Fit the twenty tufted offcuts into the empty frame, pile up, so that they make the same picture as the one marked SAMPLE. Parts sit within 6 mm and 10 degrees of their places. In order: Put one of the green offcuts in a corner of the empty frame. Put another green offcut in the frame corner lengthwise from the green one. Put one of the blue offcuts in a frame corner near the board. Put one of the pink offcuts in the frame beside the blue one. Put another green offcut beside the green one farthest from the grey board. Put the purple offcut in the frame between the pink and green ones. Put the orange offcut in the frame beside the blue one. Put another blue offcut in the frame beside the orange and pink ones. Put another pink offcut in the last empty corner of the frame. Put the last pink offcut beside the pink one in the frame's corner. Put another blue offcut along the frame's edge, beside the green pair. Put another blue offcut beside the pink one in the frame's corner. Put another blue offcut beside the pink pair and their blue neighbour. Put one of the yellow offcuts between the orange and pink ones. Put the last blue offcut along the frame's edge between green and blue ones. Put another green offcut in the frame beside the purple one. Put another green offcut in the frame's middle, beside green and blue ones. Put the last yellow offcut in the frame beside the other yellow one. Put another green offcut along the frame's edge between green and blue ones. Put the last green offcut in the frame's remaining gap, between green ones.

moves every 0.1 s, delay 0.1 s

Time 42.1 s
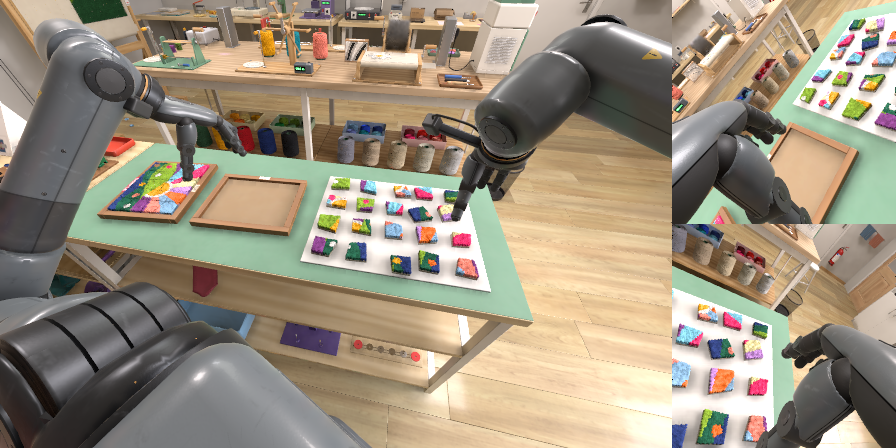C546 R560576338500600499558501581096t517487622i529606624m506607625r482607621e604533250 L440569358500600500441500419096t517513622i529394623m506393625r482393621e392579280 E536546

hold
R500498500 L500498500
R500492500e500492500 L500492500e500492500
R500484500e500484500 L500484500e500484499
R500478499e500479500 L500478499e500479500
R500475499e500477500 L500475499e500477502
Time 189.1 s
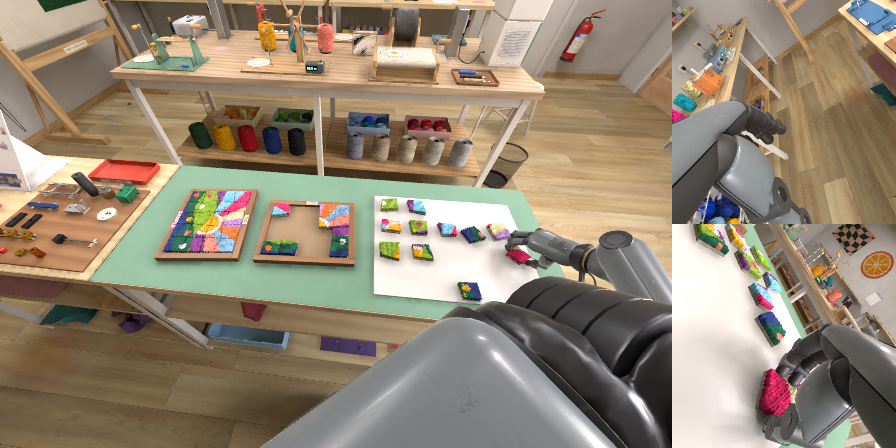C550 R630651344506594533442477578043t516517623i526576625m506578626r486543556e605588235 L343581259500600500599500514096t517513622i529394623m506393625r482393621e388530172 E469550

R501501499493500502500t500498500i500502500m500501499
R501499500493501502500t501496500i500502500m500502499
R500495501494501501500t501493500i501506500m500506499r500499502
R499490501494499501500t501490501i501509500m500509500r500499505
R499487500493495500500t501493501m500506500r500499505
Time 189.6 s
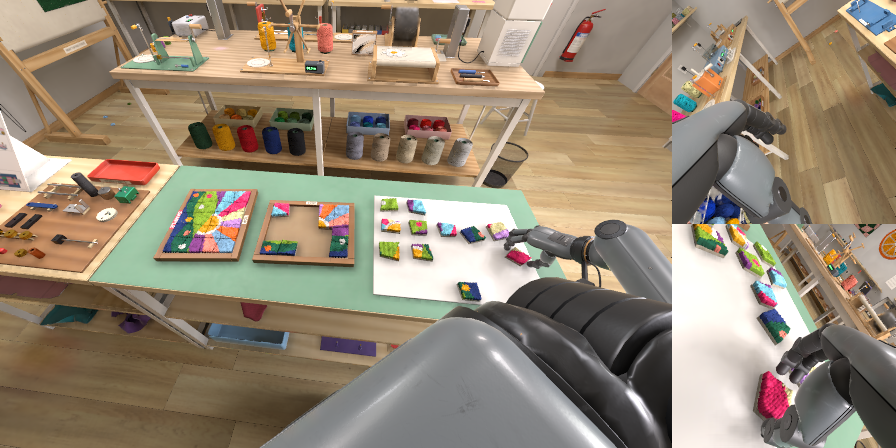C550 R629650343504598521443485581053t516512623i527581625m506583625r487542557e608584238 L343581259500600500599500514096t517513622i529394623m506393625r482393621e388530172 E469550

R500486500493491500500r500499505
R500486500494484499500r500499505
R499487500494478498500r500499505
R498492499493472498500e510487531
R498497499493468499500e508489538
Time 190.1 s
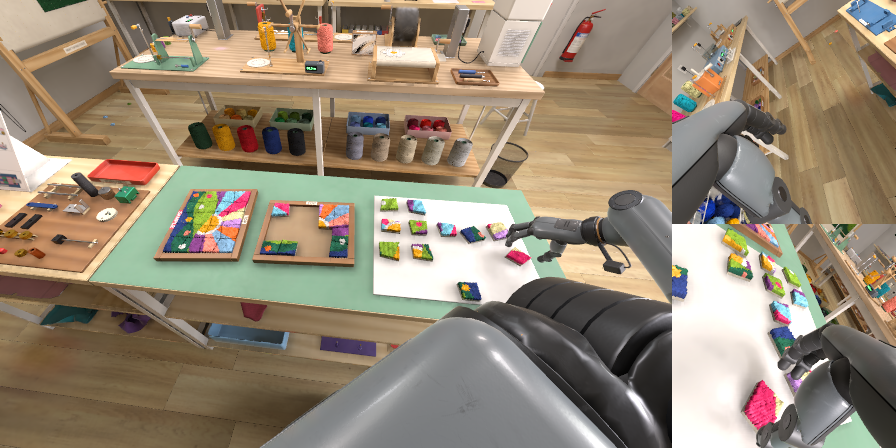C550 R629643342502600509422496562064t517507624i527587625m506587625r487541566e613578246 L343581259500600500599500514096t517513622i529394623m506393625r482393621e388530172 E469550

R498502499493471500500
R498505499493475500500
R499505499496482500500
R500504499499488500500
R500503498499494500500
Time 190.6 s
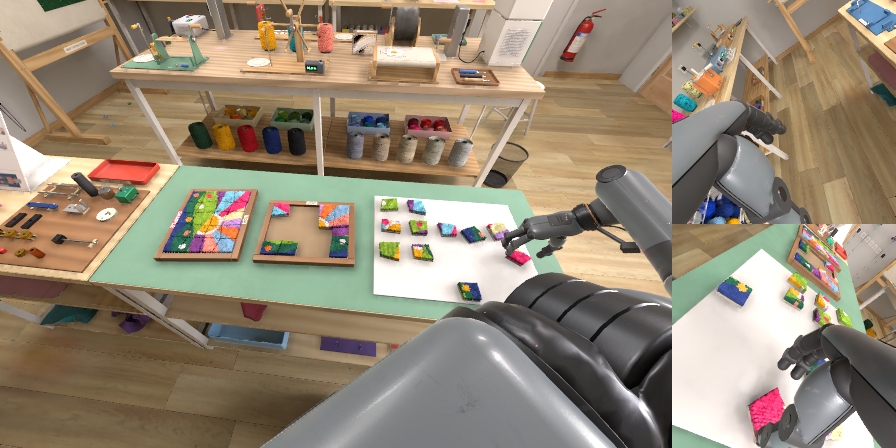C550 R628644341500600499402500520064t517507624i527587625m506587625r487541566e615575264 L343581259500600500599500514096t517513622i529394623m506393625r482393621e388530172 E469550

hold
R499500500500500500500
hold
R500499500500501500500
R501495500500505500500
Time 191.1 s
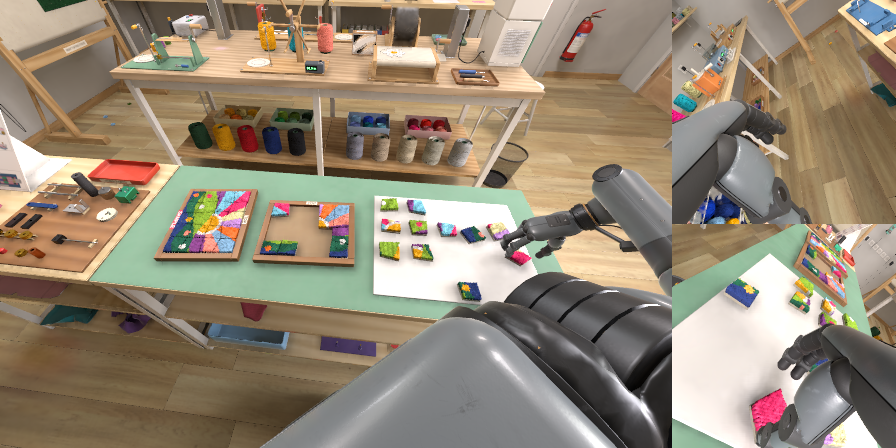C550 R628645341500600499401500517064t517507624i527587625m506587625r487541566e615575266 L343581259500600500599500514096t517513622i529394623m506393625r482393621e388530172 E469550

R501490501500510500500
R501491501500516500500
R501495502500522500500e502497480
R502500503500528500500
R502504504500532500500
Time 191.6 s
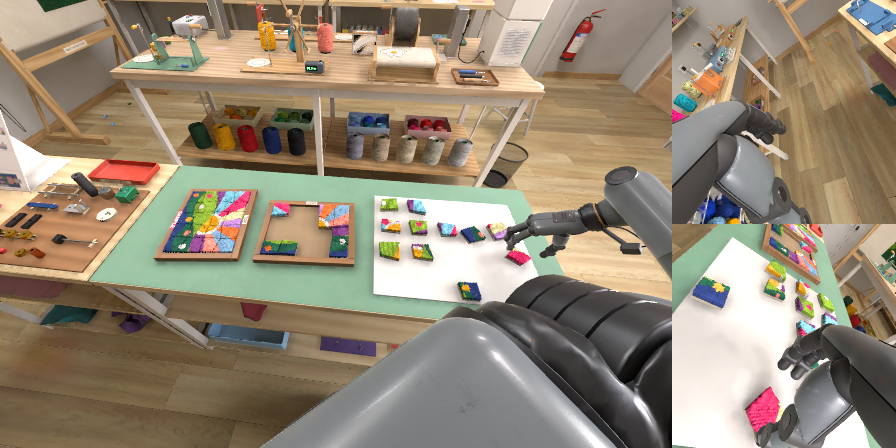C550 R629641342500600498411501545064t517507624i527587625m506587625r487541566e616574259 L343581259500600500599500514096t517513622i529394623m506393625r482393621e388530172 E469550

R502506503501530500500
R502506502501525500500e495506478
R502505502500519500500e493511485
R501505502500512500500e494511491
R500504501501506500500e498504495
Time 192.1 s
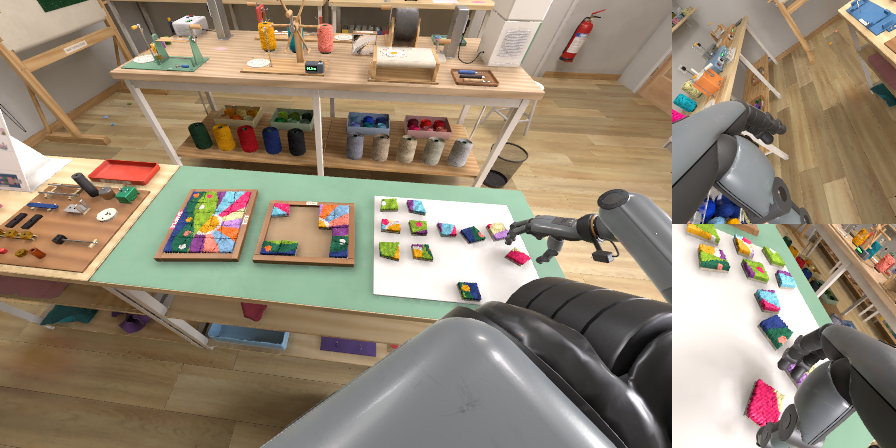C550 R630645344500600499441501581064t517507624i527587625m506587625r487541566e614577248 L343581259500600500599500514096t517513622i529394623m506393625r482393621e388530173 E469550

Re500500498
hold
hold
R500506500499498500500t500502500i500497500m500497500
R501513500499496499500t500503500i500498500m500498500
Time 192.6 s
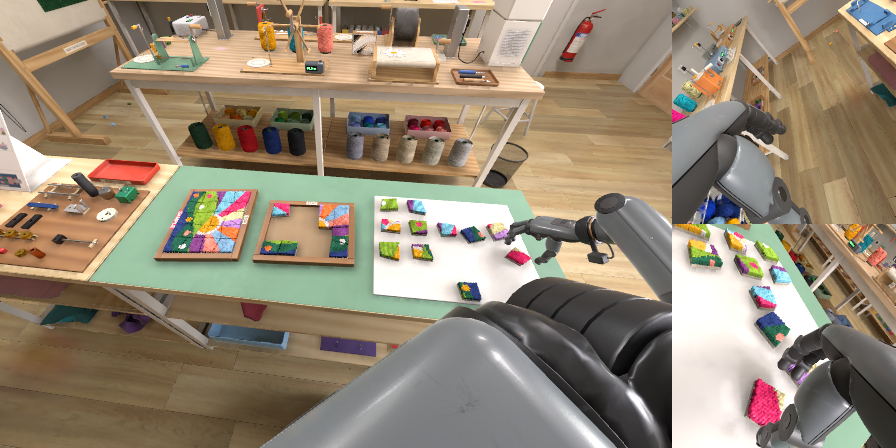C550 R630645344500600499444501583064t517507624i527587625m506587625r487541566e613578246 L343581259500600500599500514096t517513622i529394623m506393625r482393621e388530172 E469550

R502514500t500507500i500496500m500497499r500500498
R501511500t501500500i500499500m500499500r500499500
R500506499t500503500i500497500m500497500
R500502499t500498500i500501500m500500501r500500501
hold
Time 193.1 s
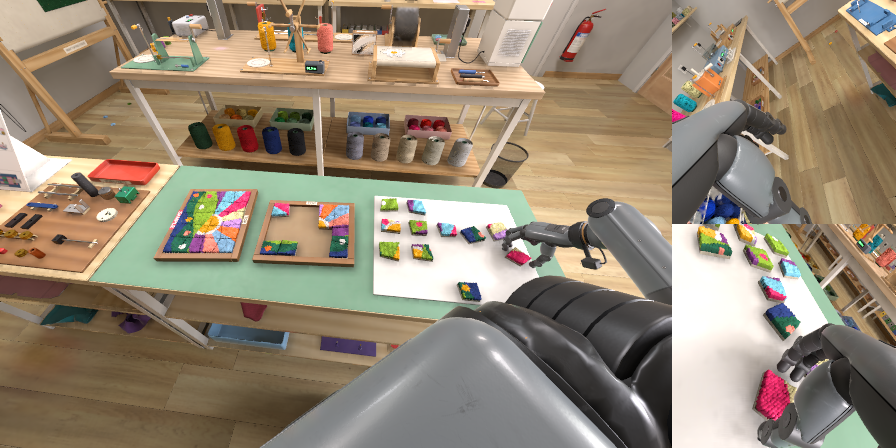C550 R630651343501600499441502581056t517511624i527583625m506584625r487540566e612580249 L343581259500600500599500514096t517513622i529394623m506393625r482393621e388530172 E469550

Ri500501500m500501500
Rt500502500i500497500m500497500
Rt500508500i499491500m500491500
Rt500512500i499488500m500488500
Rt500511500i499488500m500488500
Rt500498500i500498500m500499500
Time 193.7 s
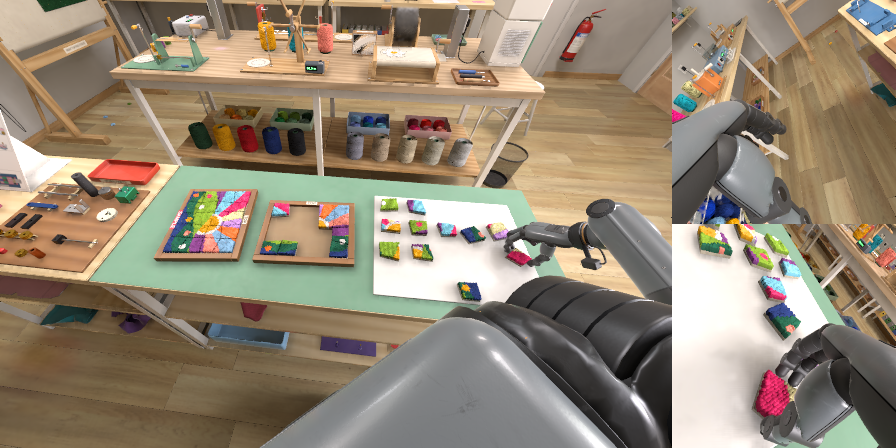C550 R630651343501600499441502581043t517516624i526576625m506576625r487540566e612580249 L343581259500600500599500514096t517513622i529394623m506393625r482393621e388530172 E469550

Rt501503499m500498498
R500500500t501509498i500499499m500497498r500500498
Rt501513498i500497499m500496498r500500497
R500498500t500511499i500496499m500495499
R500493500t500511499i500494499m500493499r500500497
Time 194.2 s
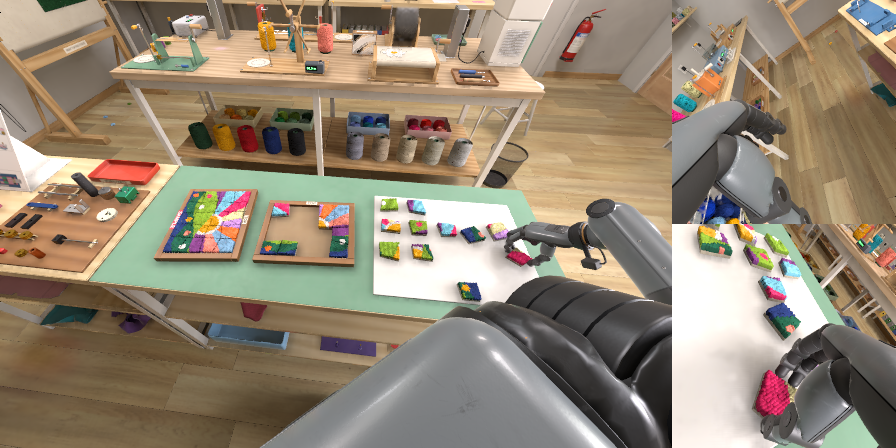C550 R630651343501600499441502581043t517516623i526576625m506576625r487540564e612580249 L343581259500600500599500514096t517513622i529394623m506393625r482393621e388530172 E469550

R499487500r500500497
R492485502500501500500
R483486504500502501500r500500497
R471488507500503501500e497503492
R460489511500505500500e494510491
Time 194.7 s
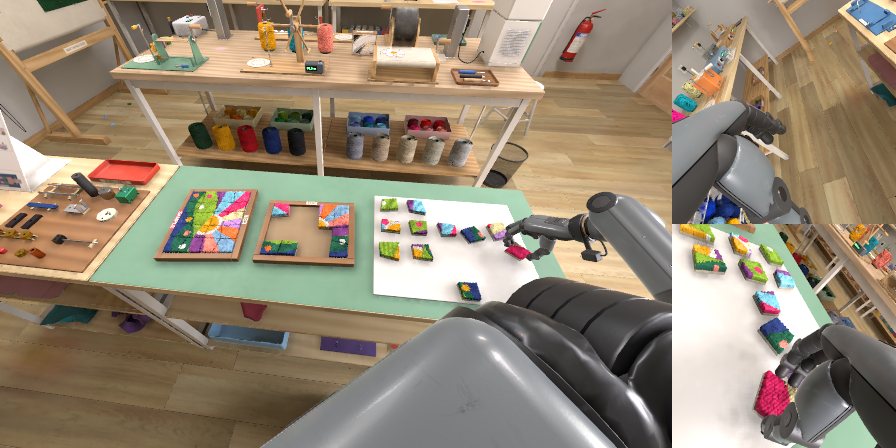C550 R625644345500600499443501582042t517516624i526575624m506575625r487540560e613578247 L343581259500600500599500514096t517513622i529394623m506393625r482393621e388530172 E469550

R450493514500507500500r500501498e495509494
R442497515500508500500e496507498
R439500516500508500500
R439500516500508500500r500501499
R439500516501508500500
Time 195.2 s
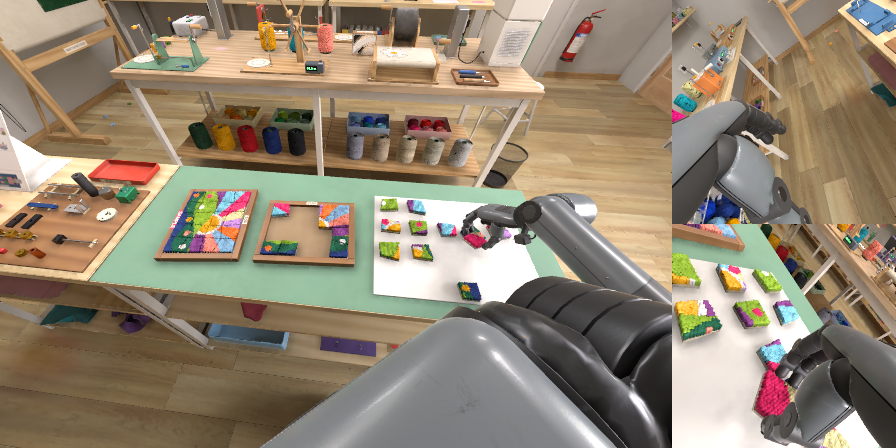C550 R595642353501600498455502589042t517516624i526575624m506575625r487541558e611583245 L343581259500600500599500514096t517513622i529394623m506393625r482393621e388530172 E469550

R439500516501508501500
R440500516500508501500
R440500517500508500500
R440500517500508500500
R440500516501508500500
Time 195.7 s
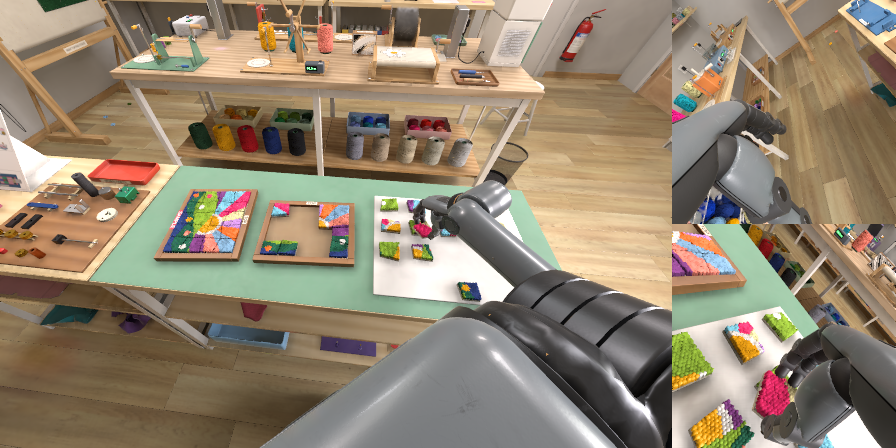C550 R561642362500600498469502595042t517516624i526575624m506575625r487542557e604595256 L343581259500600500599500514096t517513622i529394623m506393625r482393621e388530172 E469550

R440500516501508500500
R440500516500508500500
R440499517500508500500
R440500517500508500500
R440500516500508500500
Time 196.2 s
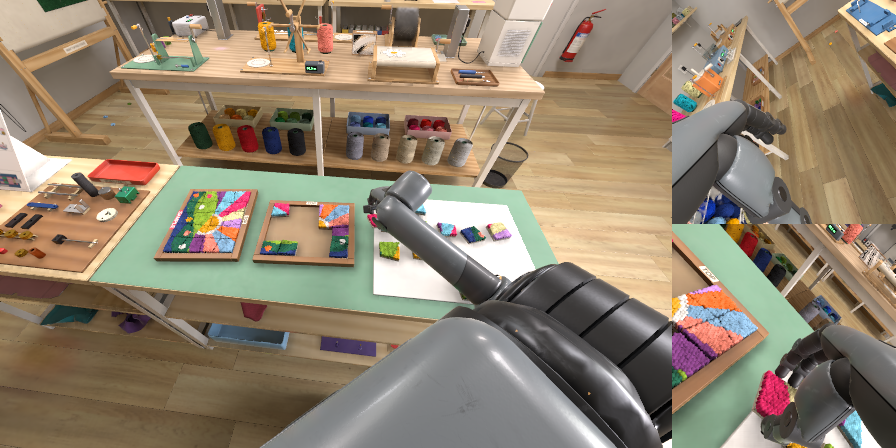C550 R527642371501600499484501599042t517516624i526575624m506575625r487542557e588609276 L343581259500600500599500514096t517513622i529394623m506393625r482393621e388530172 E469550

R440500516501508500500
R440499516501508501500
R440499516500508501500
R440500517500508500500
R441500516501507500500
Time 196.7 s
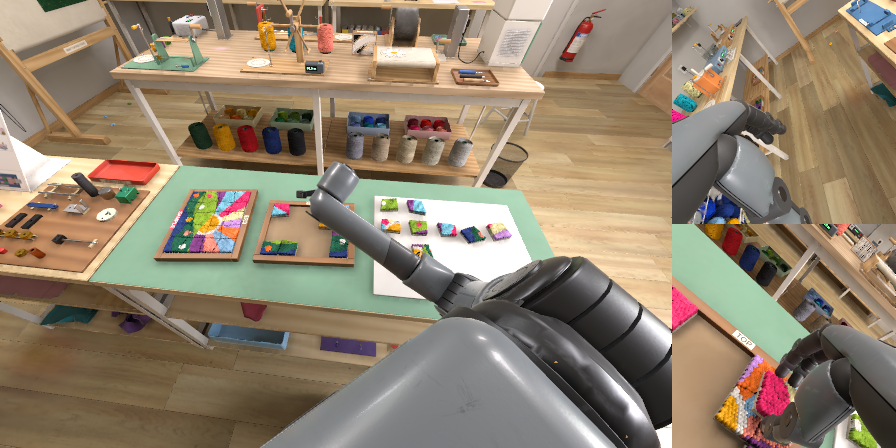C550 R494642380500600499500501600042t517516624i526575624m506575625r487542557e561614295 L343581259500600500599500514096t517513622i529394623m506393625r482393621e388530172 E469550

R447502514501506500500
R456504511500506501500
R469504508500505501500
R480505506
R491503503501501500500
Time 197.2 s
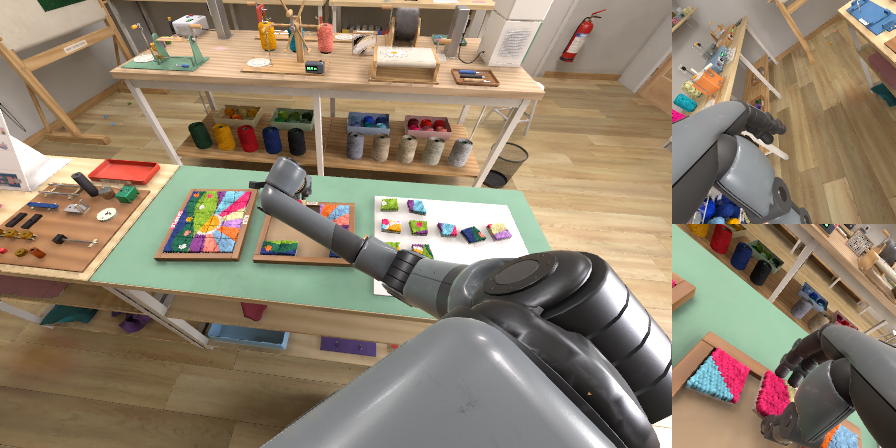C550 R470644387501600499511501599042t517516624i526575624m506575625r487542557e536610305 L343581259500600500599500514096t517513622i529394623m506393625r482393621e388530172 E469550

R498501501
hold
hold
R501502500499499501500
R501506501499498501500
R500510501
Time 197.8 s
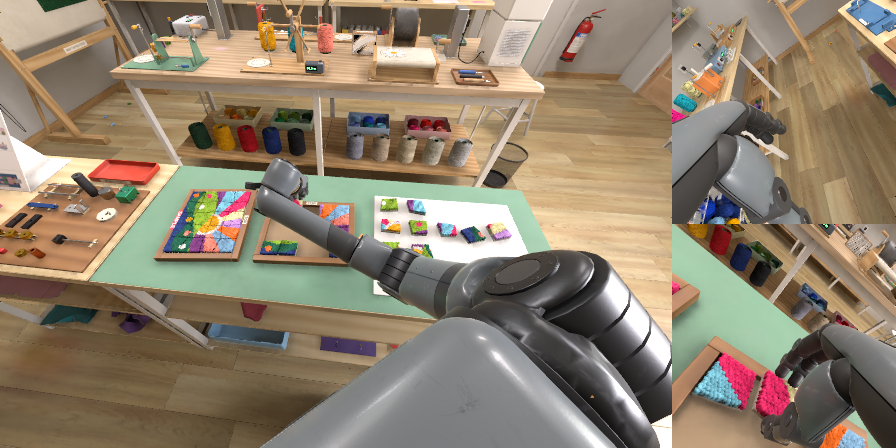C550 R468645387500600499511501599042t517516624i526575624m506575625r487542557e534609306 L343581259500600500599500514096t517513622i529394623m506393625r482393621e388530172 E469550

R500512500
R498508501
R497504502
R496501503
R496500503
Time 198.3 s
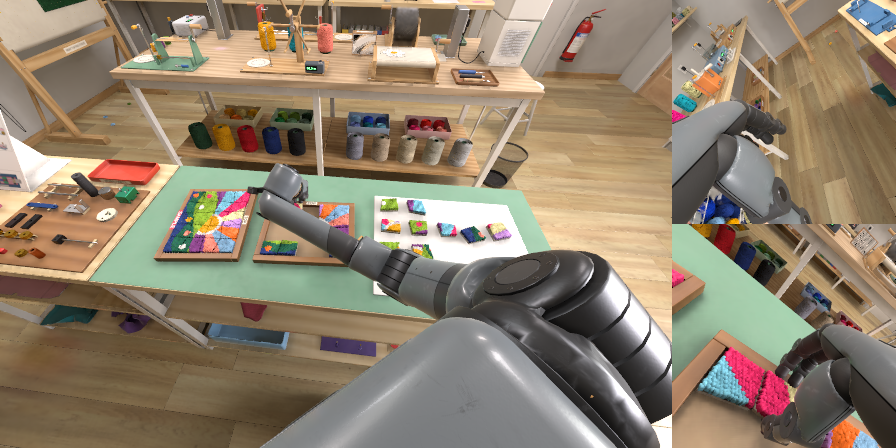C550 R467649388500600499509501600042t517516624i526575624m506575625r487542557e534609305 L343581259500600500599500514096t517513622i529394623m506393625r482393621e388530172 E469550

R498500501
R499501500
hold
Rt503511499r500501499
hold
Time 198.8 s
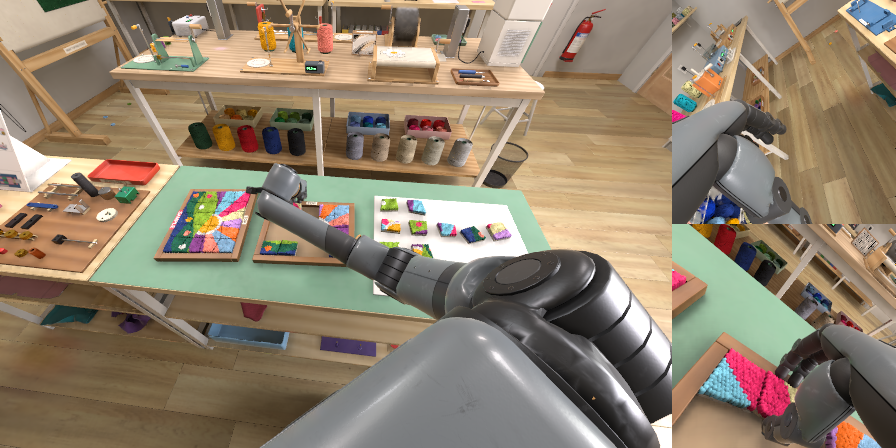C550 R466650388500600499509501600042t516516624i526574624m506575625r487542557e532609306 L343581259500600500599500514096t517513622i529394623m506393625r482393621e388530172 E469550

hold
R499495500
R499490500
R499487500
R500488499
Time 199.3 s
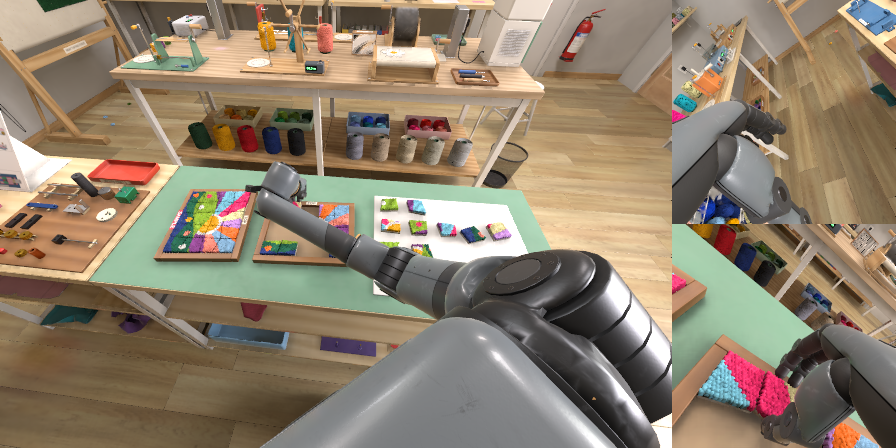C550 R466648388500600499509501600042t516516624i526574624m506575625r486543556e532609306 L343581259500600500599500514096t517513622i529394623m506393625r482393621e388530172 E469550

R500492500
hold
hold
hold
R502499498500505499500
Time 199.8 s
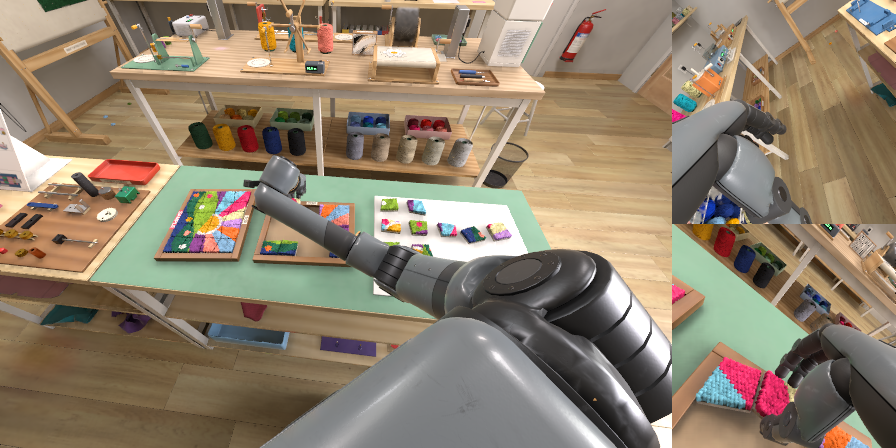C550 R466644388500600499509501600042t517516624i526574624m506575625r486543556e532608306 L343581259500600500599500514096t517513622i529394623m506393625r482393621e388530172 E469550

R504497497501510499500
R506498496501516500500
R508500494500521500500
R508500493500523500500e491497502
R508500494500522499500e495494507
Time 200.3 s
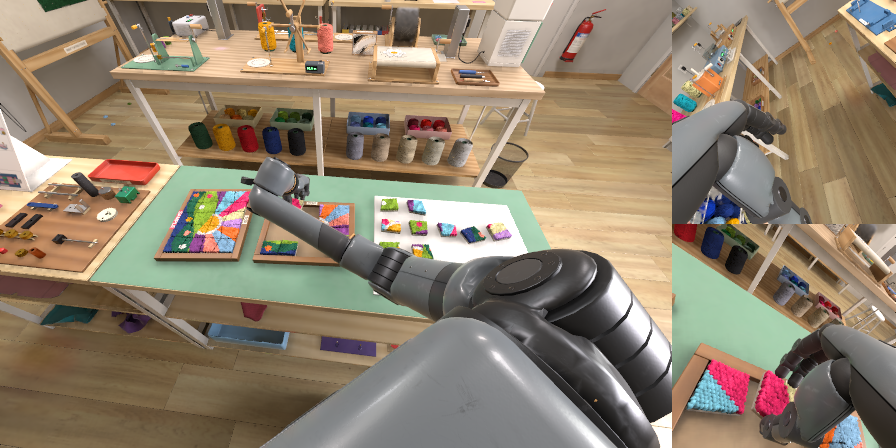C550 R469644387500600499532500595042t518516624i526574624m506575625r486543556e529608305 L343581259500600500599500514096t517513622i529394623m506393625r482393621e388530172 E469550

R507501496500518499500t500512499i500496500e495495505
R506502497500512500500
R502501498500506500500
hold
R500500500
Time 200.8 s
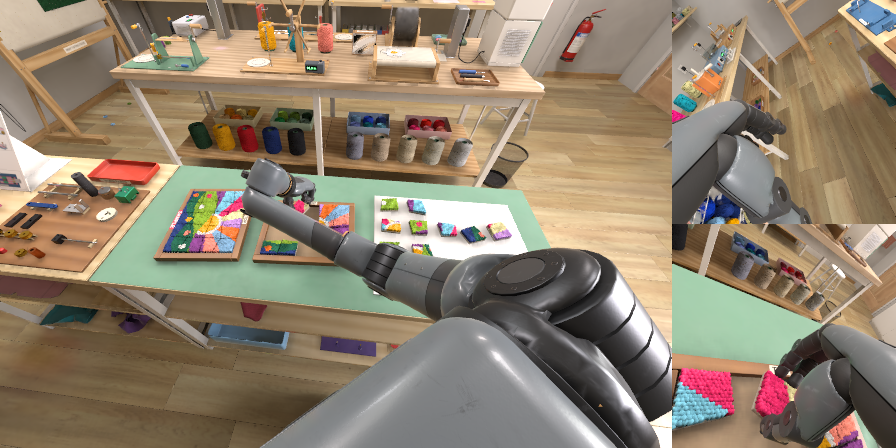C550 R472644384501600500558500582042t517516624i526575625m506575625r486543556e526607306 L343581259500600500599500514096t517513622i529394623m506393625r482393621e388530172 E469550

hold
R502500500
R508495498500499498500
R516491496501498497500
R527494493501496497500
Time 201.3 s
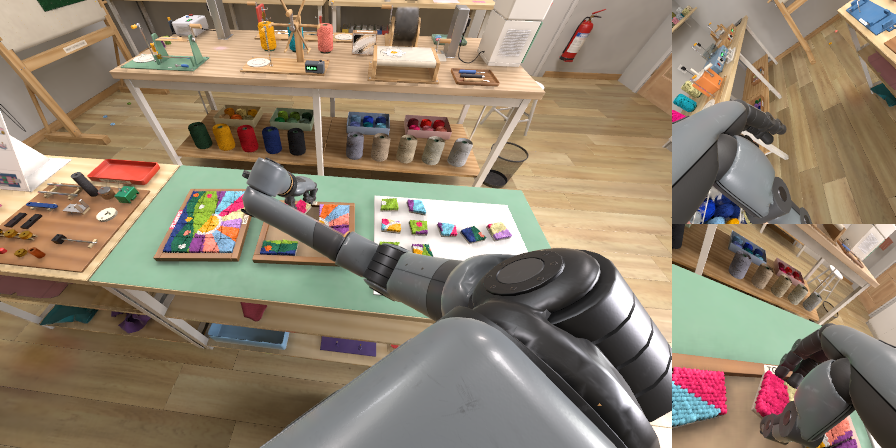C550 R474643384503600500557498582042t517516624i526575625m506575625r486543556e527607306 L343581259500600500599500514096t517513622i529394623m506393625r482393621e388530172 E469550

R539499489501495497500
R550500487501495497500
R557500486501494497500
R559500485500493496500e555507478
R559500484500493496500t499511498i500495499e555502477
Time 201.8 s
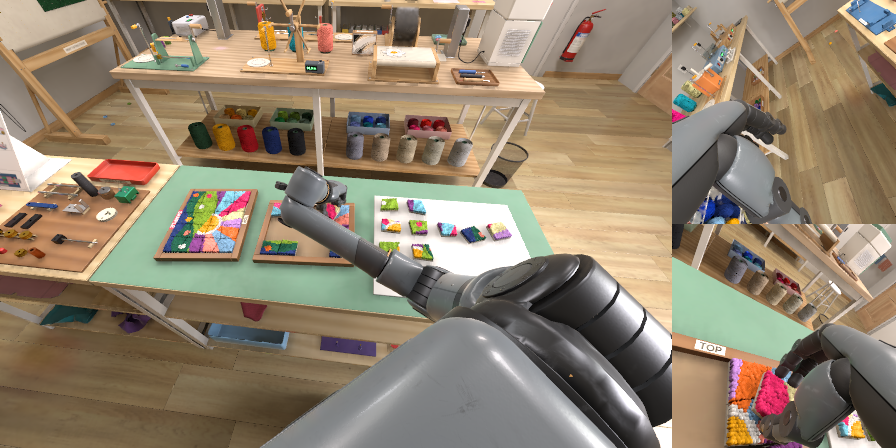C550 R500642377508600503548494588042t517516624i526575625m506575625r486543556e548614299 L343581259500600500599500514096t517513622i529394623m506393625r482393621e388530172 E469550

R559500484500494496500e554499473
R559500485500494496500
R559500485500493496500
R559500485500493496500
R559500485500494497500
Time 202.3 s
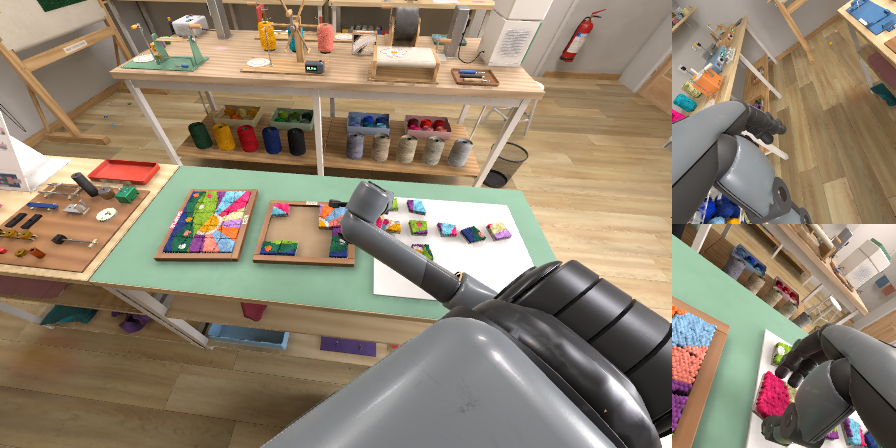C550 R533642369514599505535490593042t516516624i526574625m506575625r486543556e578613283 L343581259500600500599500514096t517513622i529394623m506393625r482393621e388530172 E469550

R559500484500494497500e543476462
R559501484500494496500t502511498e540472461
R559501485500494496500e534471460
R559500485500494496500e528470459
R559500485500494496500e523468460
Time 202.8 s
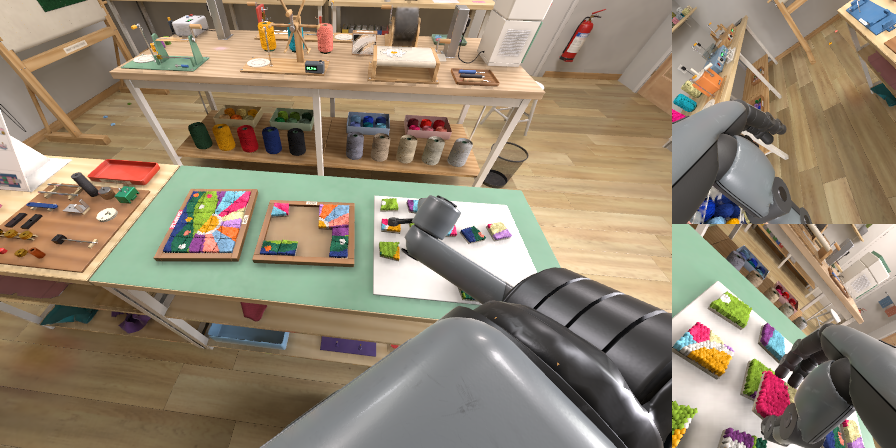C550 R566642361520598507523488597042t517516623i526574625m506575625r486543556e601599261 L343581259500600500599500514096t517513622i529394623m506393625r482393621e388530172 E469550

R559500485500494496500e518468462
R559501484500494496500e514468465
R559501484500494496500e510469468
R559500485500493496500e500483468
R559501485500493496500e490499469
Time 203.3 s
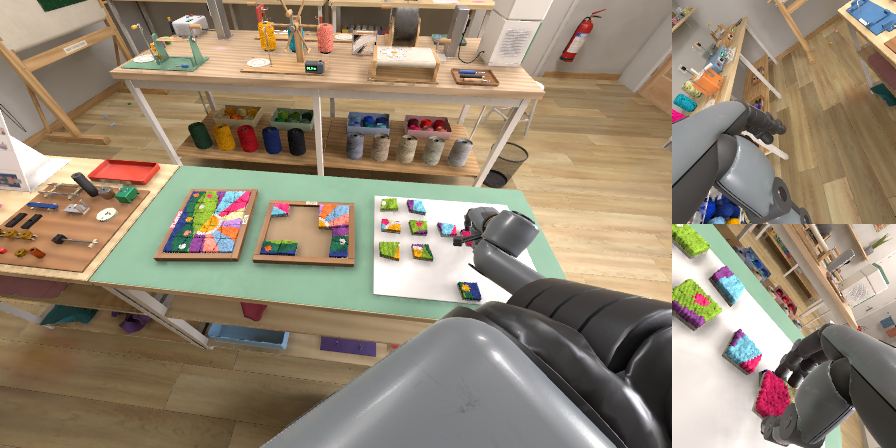C550 R599642352526596509510488599042t517516623i526574625m506575625r486543556e610581241 L343581259500600500599500514096t517513622i529394623m506393625r482393621e388530172 E469550

R558503485500494495500e487507475
R552504487500495495500e488509483
R544505489500496496500e490509490
R532506492499497497500e493507495
R520506495499498499500e496506499
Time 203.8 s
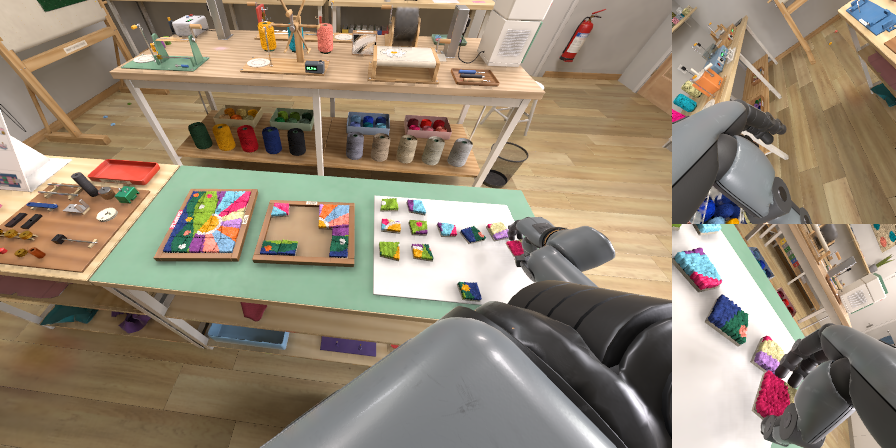C550 R628644345531594512499488599042t517516623i526574625m506575625r486543556e605583229 L343581259500600500599500514096t517513622i529394623m506393625r482393621e388531172 E469550

R510503497e498504500
hold
hold
hold
hold
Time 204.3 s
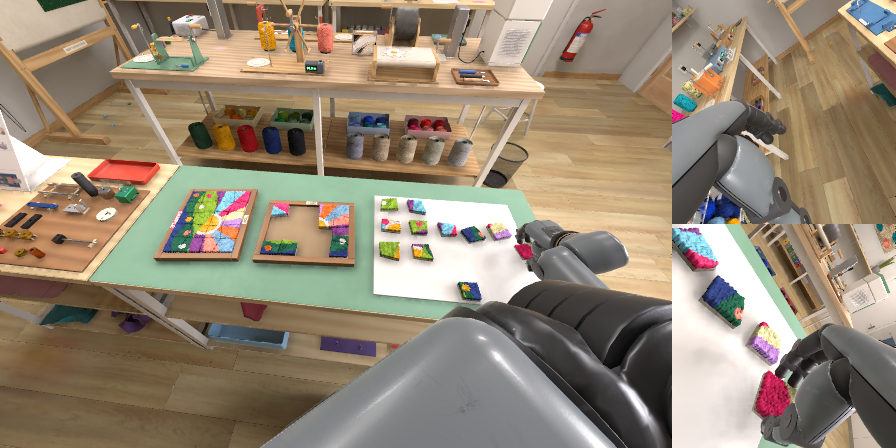C550 R632644344532594512497488599042t517516623i526574625m506575625r486543556e604584229 L343581259500600500599500514096t517513622i529394623m506393625r482393621e388530172 E469550

hold
R499508501
R499515501
R500515501
R501512500
R500508499
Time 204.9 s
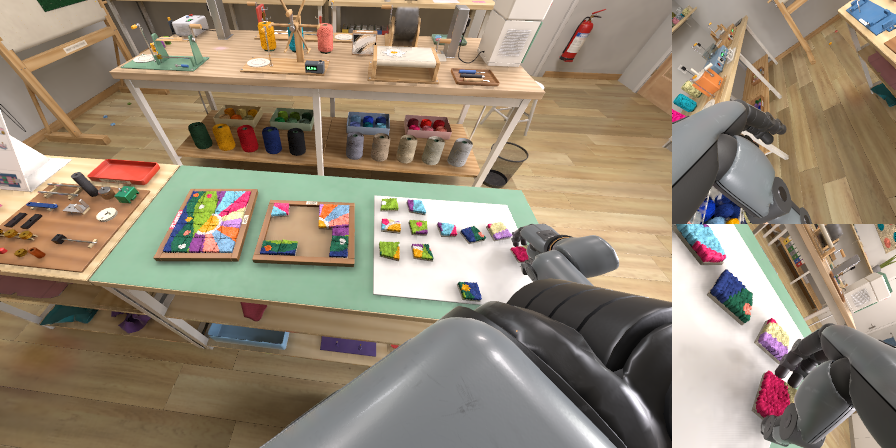C550 R631649345532594512497488599042t517516623i526574625m506575625r486543556e603587230 L343581259500600500599500514096t517513622i529394623m506393625r482393621e388530172 E469550

R500507499
hold
Rt504509500
hold
hold
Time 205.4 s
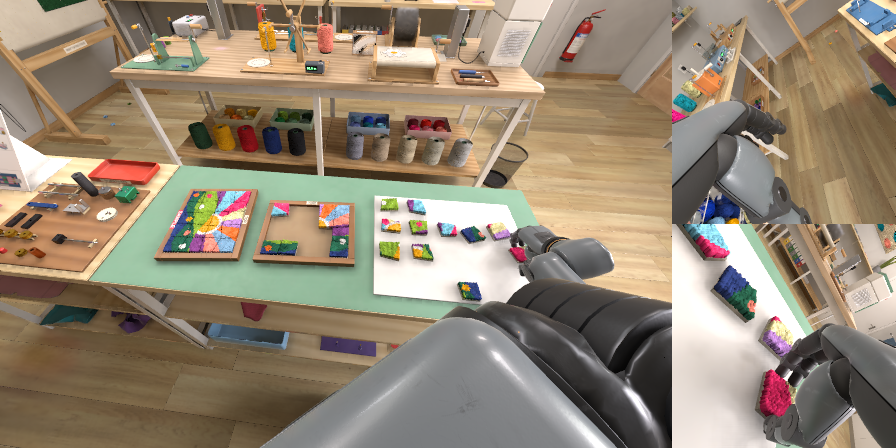C550 R632651345532594512497488599042t515517623i526575624m506576626r486543556e603588231 L343581259500600500599500514096t517513622i529394623m506393625r482393621e388530172 E469550

R500504499499500502500t503507500i500496500m500494498
R500503499498500505500t501502500i500499500m500498500
R501503499497500506500t500499500i500501500m500501500
R501502499498500505500i500501500m500501500
R501500499498500505500t500498500i500502500m500502500
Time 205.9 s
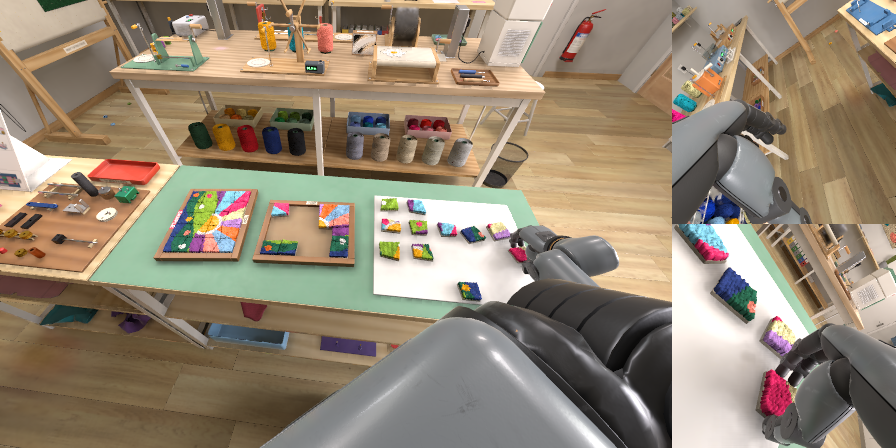C550 R632651345527596510498491600044t515516623i526576625m506578626r486543556e605585232 L343581259500600500599500514096t517513622i529394623m506393625r482393621e388530172 E469550

R501497500498500505500t500498500i500502500m500502500e505493504
R501494500498500505500t500494500i501506500m500506500r500499502e504494503
R501490500498500506500t501491500i501509500m500509499r500499505e505493503
R501487500497497505500t501493500i501508500r500499505e506491503
R500486501497493505500t501496500m500504499r500499505e507490505
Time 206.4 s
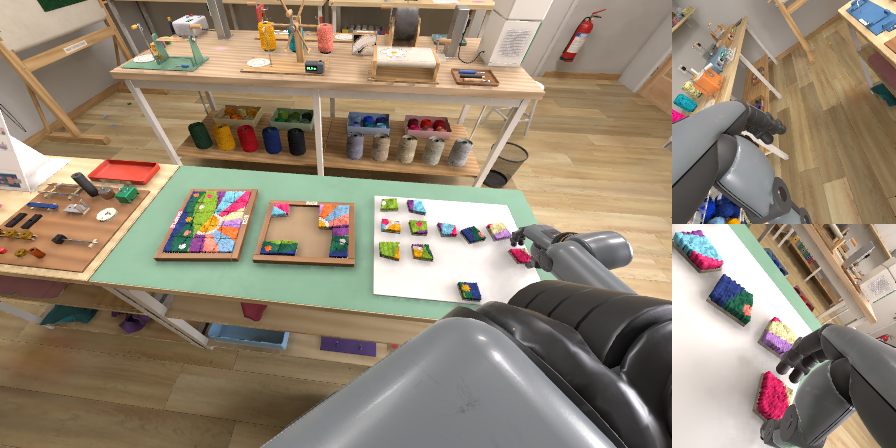C550 R632649344517598506498494600056t515510623i527582625m506584626r487542558e608581233 L343581259500600500599500514096t517513622i529394623m506393625r482393621e388530172 E469550

R500487500496488505500r500499505e506492507
R499487499496483504500r500499504e504498509
R498491499496478504500r500499503e500510514
R498497499496475505500r500499502e500514520
R498501500497476506500
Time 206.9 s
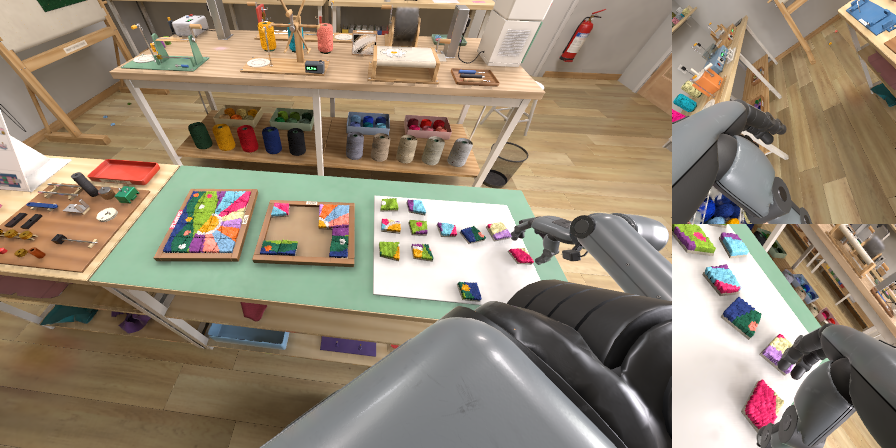C550 R631643344507600502472500596064t516506623i527587625m506588625r487541565e610580238 L343581259500600500599500514096t517513622i529394623m506393625r482393621e388530172 E469550

R499504500497480505500
R499505500498486503500
R499505500500491501500
R499503500500495500500
hold
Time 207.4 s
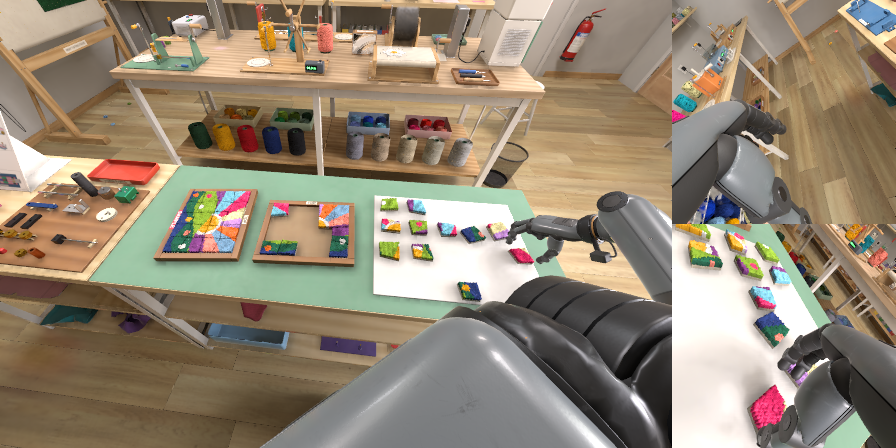C550 R630645344500600499442500582064t516506623i527587625m506588625r487540567e611582247 L343581259500600500599500514096t517513622i529394623m506393625r482393621e388530172 E469550

hold
hold
R501494500500504500500
R501489500500508500500
R502493500500513500500
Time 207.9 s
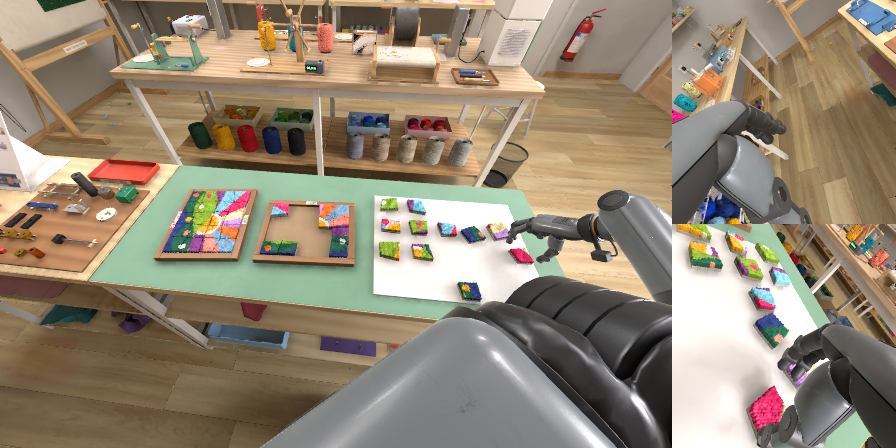C550 R630643344500600499444501583064t516506623i527587625m506588625r487540567e612581247 L343581259500600500599500514096t517513622i529394623m506393625r482393621e388530172 E469550

R503500502500518500500
R503504502500520500500
R503506502500519499500
R503506501500515499500
R502505501500510500500
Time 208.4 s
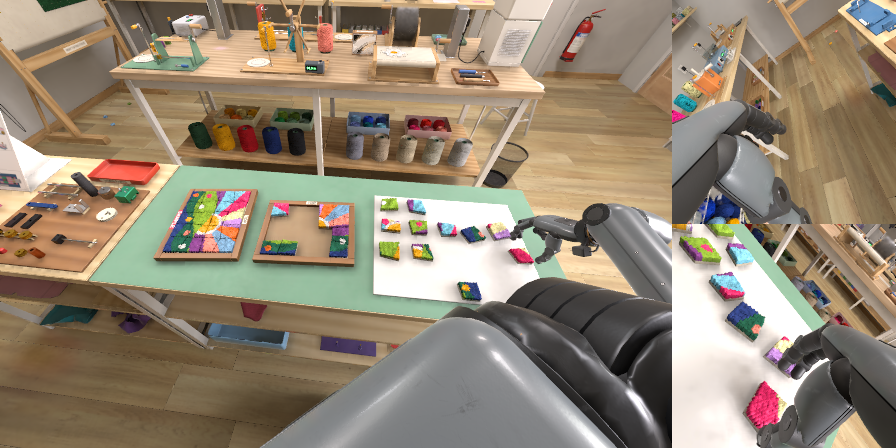C550 R632644345500600499474501597064t516506623i527587625m506588625r487540567e610581241 L343581259500600500599500514096t517513622i529394623m506393625r482393621e388530172 E469550

R500503500500505500500
R500501500
hold
hold
R502506499501505500500t501503500i500497500m500497500
R503513498501509500500t501504500i500498500m500498500
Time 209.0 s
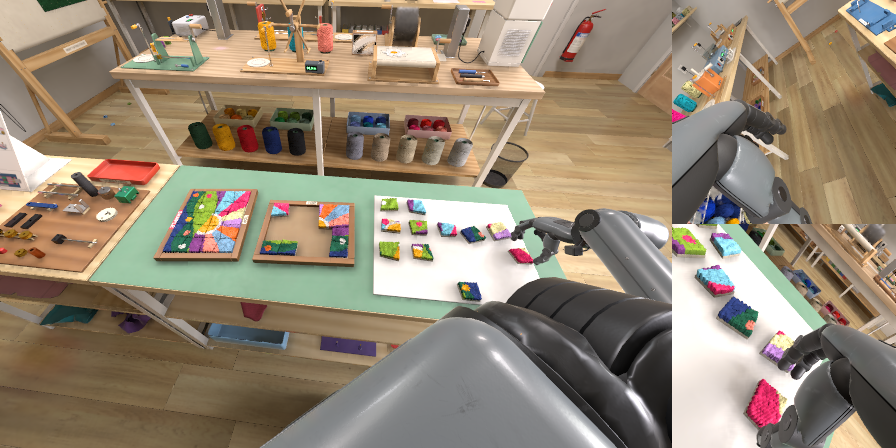C550 R632645345500600499481501598064t516506623i527587625m506588625r487540567e610582240 L343581259500600500599500514096t517513622i529394623m506393625r482393621e388530172 E469550

R502514499500506500500t501509500i500496500m500496499r500501498
R501511500t500502500i500499500m500499500r500501500
R500507500t500499500m500499500r500500501
hold
hold
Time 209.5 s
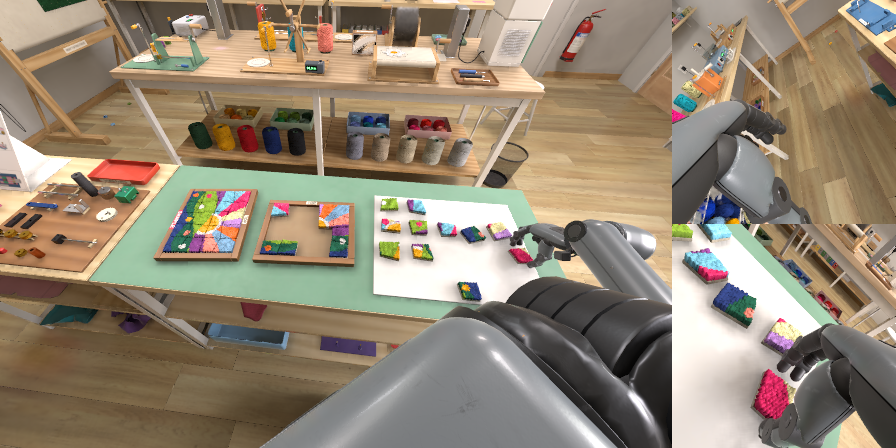C550 R633651344500600499490501599056t517512623i527584625m506585624r487541566e608585239 L343581259500600500599500514096t517513622i529394623m506393625r482393621e388530172 E469550

hold
Rt500506500i499494500m500494500
Rt500512500i499489500m500489500
Rt500512500i499488500m500488500
Rt499500500i500499500m500499500
Rt500503500i500500499m500501500r500500499
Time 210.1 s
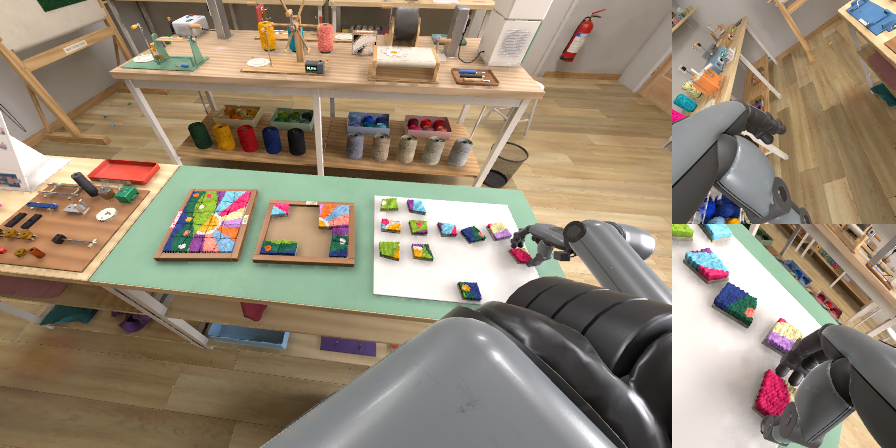C550 R633651344500600499489501599043t517516624i526576625m506576625r487540567e608585239 L343581259500600500599500514096t517513622i529394623m506393625r482393621e388530172 E469550

Rt501508499i500499499m500500499r500500497
Rt501510499i500497500m500497499
Ri500496500m500496499r500500497
R500496500t501509499i499493500m500493499r500500497
R500490500t501509499r500500497
